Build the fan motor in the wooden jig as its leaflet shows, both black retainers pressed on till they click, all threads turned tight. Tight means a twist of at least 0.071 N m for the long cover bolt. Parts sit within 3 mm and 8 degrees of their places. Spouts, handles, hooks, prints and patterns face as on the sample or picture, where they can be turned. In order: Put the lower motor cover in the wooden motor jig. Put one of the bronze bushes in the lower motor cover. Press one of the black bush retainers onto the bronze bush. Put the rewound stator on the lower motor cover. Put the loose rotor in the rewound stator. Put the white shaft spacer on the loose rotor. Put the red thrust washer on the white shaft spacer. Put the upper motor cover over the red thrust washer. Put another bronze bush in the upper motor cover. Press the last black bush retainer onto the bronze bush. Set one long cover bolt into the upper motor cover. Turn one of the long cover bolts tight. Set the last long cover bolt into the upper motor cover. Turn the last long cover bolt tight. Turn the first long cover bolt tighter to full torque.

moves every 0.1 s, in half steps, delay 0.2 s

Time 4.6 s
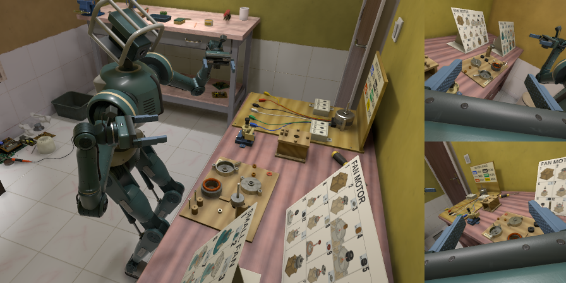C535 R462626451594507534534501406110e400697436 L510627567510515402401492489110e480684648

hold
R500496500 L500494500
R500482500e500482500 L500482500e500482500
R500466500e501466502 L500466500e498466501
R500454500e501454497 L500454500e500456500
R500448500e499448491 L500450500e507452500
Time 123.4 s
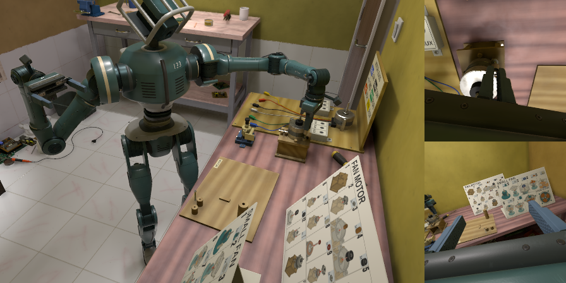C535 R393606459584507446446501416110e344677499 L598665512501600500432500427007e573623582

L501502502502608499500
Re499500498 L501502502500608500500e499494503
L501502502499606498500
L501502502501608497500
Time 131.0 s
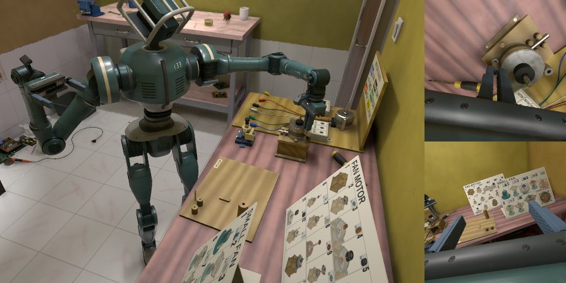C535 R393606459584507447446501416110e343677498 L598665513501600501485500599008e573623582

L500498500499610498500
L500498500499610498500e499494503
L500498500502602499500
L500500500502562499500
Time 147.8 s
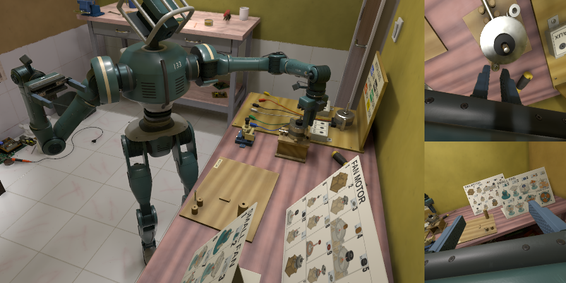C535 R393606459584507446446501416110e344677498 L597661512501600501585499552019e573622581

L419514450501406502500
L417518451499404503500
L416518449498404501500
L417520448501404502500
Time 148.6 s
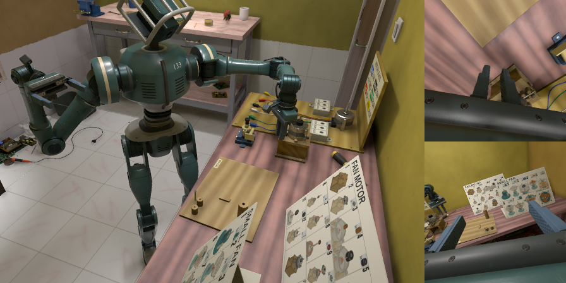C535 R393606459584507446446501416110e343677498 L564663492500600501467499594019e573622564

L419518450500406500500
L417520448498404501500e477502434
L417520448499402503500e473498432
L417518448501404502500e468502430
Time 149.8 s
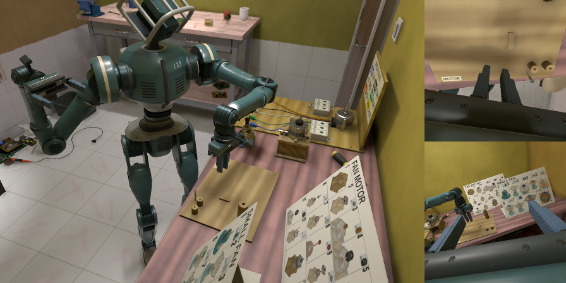C535 R393606459584507446446502416110e344677498 L509676457500600500441500419019e550627520

L432516460500422500500
L450512470500442500500
L468506480498462501500
hold
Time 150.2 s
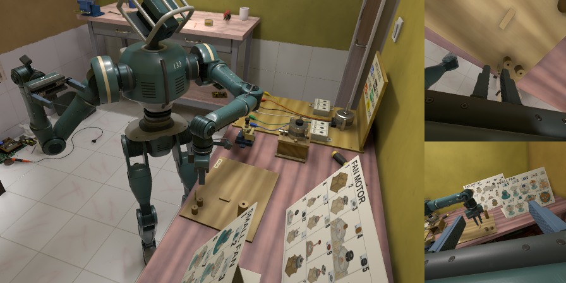C535 R393606459584507446446502416110e344677498 L492680447500600501504501400019e535629508

L499500498
L501500502500500500500
hold
L500500500
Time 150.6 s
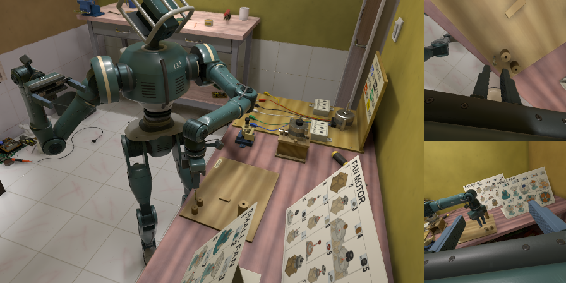C535 R393606459584507446446501416110e344677498 L488681444500600500521500402019e530629506

L500508500
L500522500
L499530503
L500530500
L500524500
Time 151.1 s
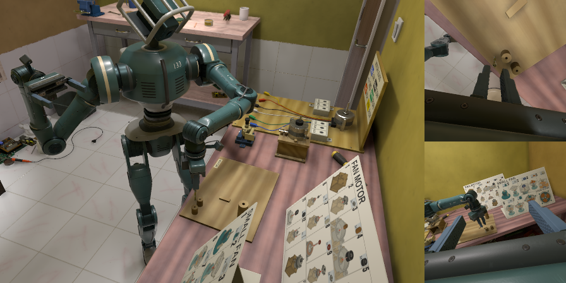C535 R393606459584507446446501416110e344677498 L488683444500600500521500402019e530631506

L500518500
L500510500
hold
L500502500
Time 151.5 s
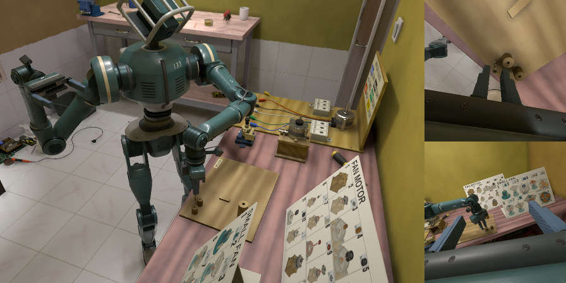C535 R393606459584507446446501416110e344677498 L488688444500600500521500402019e530633506

hold
L500500500
hold
L500500500500500500489
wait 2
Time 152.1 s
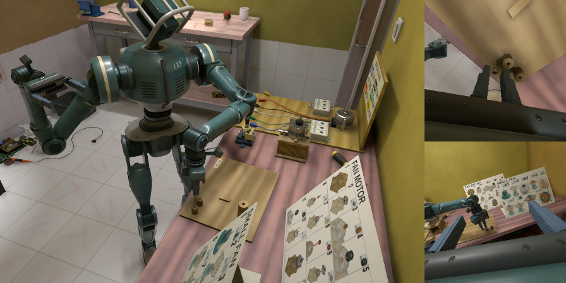C535 R393606459584507446446501416110e344677498 L488689444500600500521500402019e530634506

hold
L500496500
L500478500
L501456502500498500500
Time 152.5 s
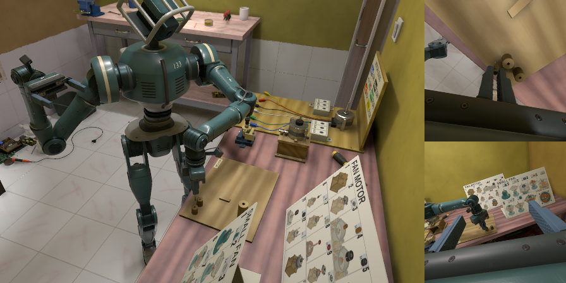C535 R393606459584507446446501416110e344677498 L488689444500600500521500402008e530634506

L507434507500494500500
L517422515500488500500
L542438537502480499500
L568462559502474499500
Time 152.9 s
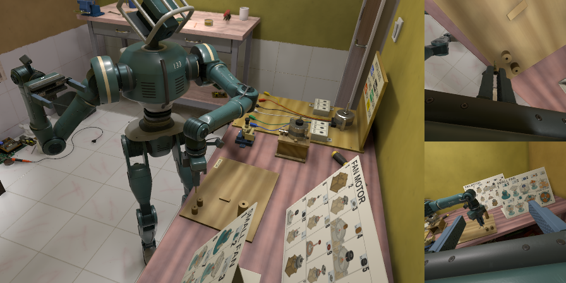C535 R393606459584507446446501416110e344677498 L489678445500600500524500403008e532629506

L580476570500472500500
L583478571500472500500
L580480570501474502500
L580482570501474502500
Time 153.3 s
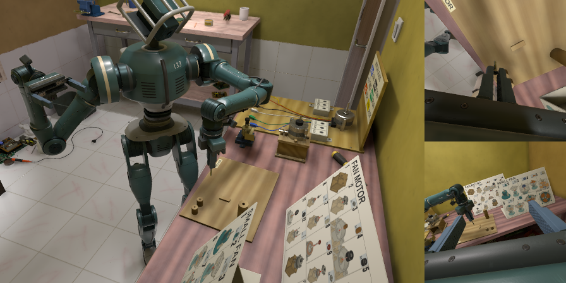C535 R393606459584507447446501416110e344677498 L506669460500600500545500411008e550625519

L580482570502472499500
L581482572502472499500
L580480570500472500500
L579480569500472500500
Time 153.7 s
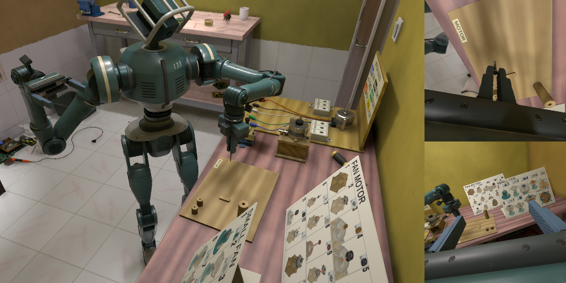C535 R393606459584507447446501416110e344677498 L522665474500600500560500420008e561625533

L582480569502472499500
L580480570503474501500
L580480570500474500500
L579480569500472500500
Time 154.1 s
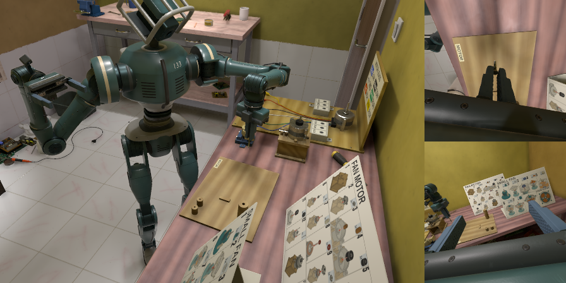C535 R393606459584507447446501416110e344677498 L541660491500600500578500437008e572624557

L579482569500472500500
L580480570502472499500
L580480570502474499500
L579480569500474500500
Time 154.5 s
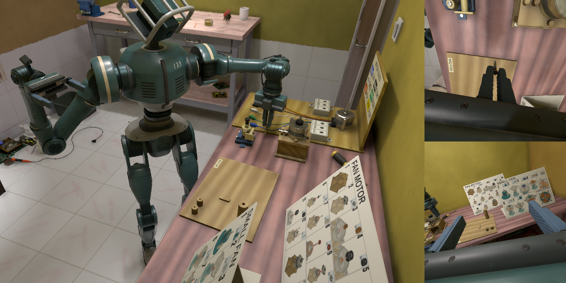C535 R393606459584507447446501416110e344677498 L557656505500600499588500453008e574623573

L580482570500472500500
L579482569500472500500
L577484565500474500500
L571492559502476499500
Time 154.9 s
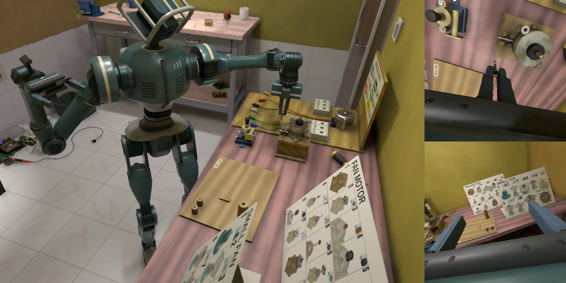C535 R393606459584507447446501416110e344677498 L575652521500600499596500472008e572622590

L552504545502482499500
L532512527502488499500
L515510512
L504504502500498500500
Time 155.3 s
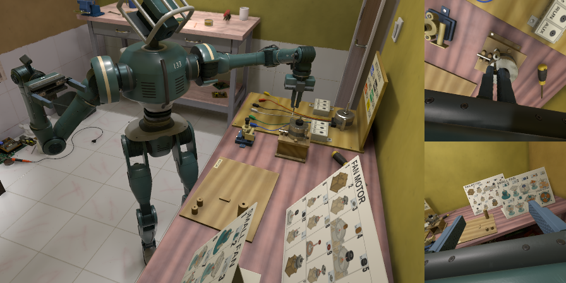C535 R393606459584507447446501416110e344677498 L588651533500600500599500489008e569622601

hold
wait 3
L499502498
hold
hold
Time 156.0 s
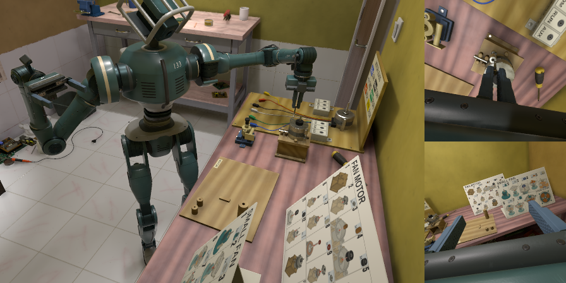C535 R393606459584507446446501416110e344677498 L589652533500600500599500490008e569622601

hold
L497504499499500498500
L494506502501500497500
L494506502
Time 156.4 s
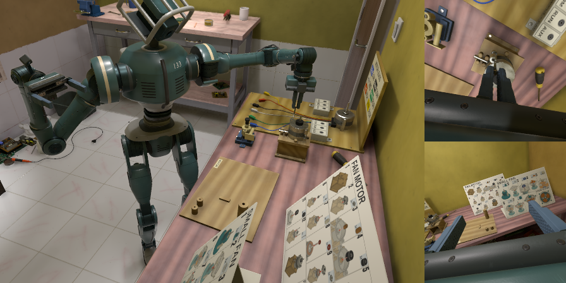C535 R393606459584507446446501416110e344677498 L589652533500600500599500489008e569622601

L497504499
L500508500
L500514500
L500518500
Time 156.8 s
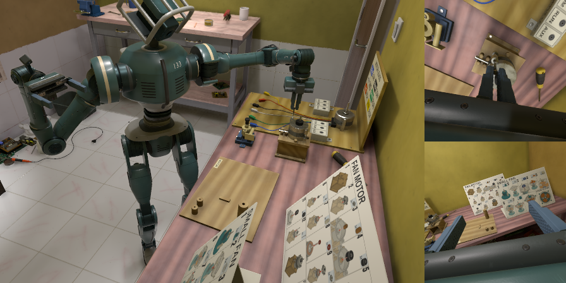C535 R393606459584507446446501416110e344677498 L588653533501600500599499489008e569622602

L500522500
L502526499
L502526499
L502524499
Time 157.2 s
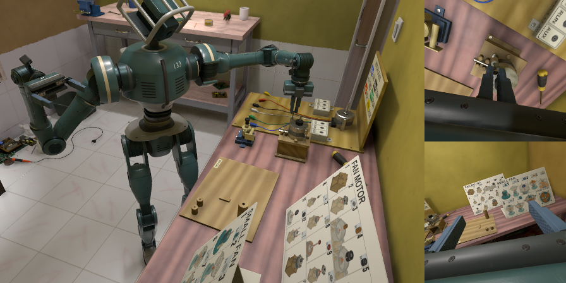C535 R393606459584507446446501416110e344677498 L588658533501600500599499489008e569622603

L502522499
L501518502
L500512500
L500506500
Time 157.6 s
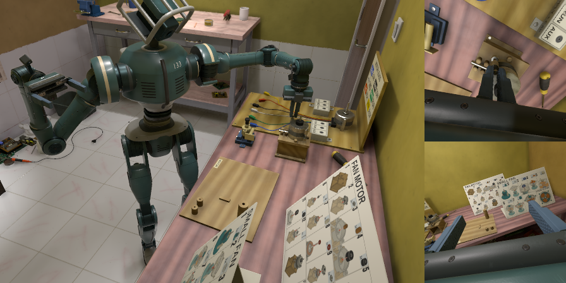C535 R393606459584507446446501416110e344677498 L588663533501600500599499489008e568622604

L500504500
L500504500
hold
L500502500
